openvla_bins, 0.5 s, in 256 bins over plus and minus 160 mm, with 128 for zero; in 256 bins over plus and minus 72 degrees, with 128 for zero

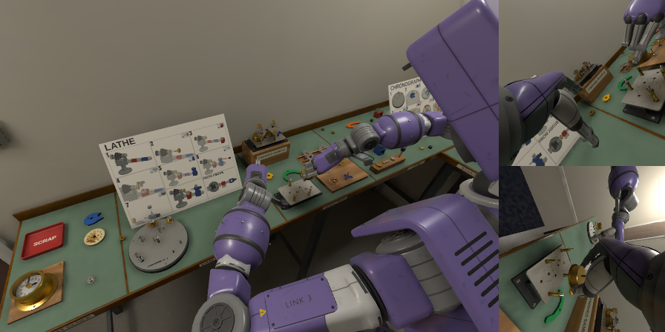R 215 24 876, -44 31 85, -74 41 -53, 25, tips 15 18 124, 16 73 125, 6 44 66, -10 42 59. L 32 60 826, -3 36 93, -9 93 -36, 96, tips 15 12 123, 24 -105 124, 6 -106 125, -10 -40 66. Base. Camera 713, 0 -74 -67

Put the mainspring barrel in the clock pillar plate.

84 161 132 128 128 128 27 129 128 128 128 128 128 128 128 128 128 128 128 128 128 128 128 128 128 255 128 128 128 128 128 128 128 128 128 128 128 128 128 128 128
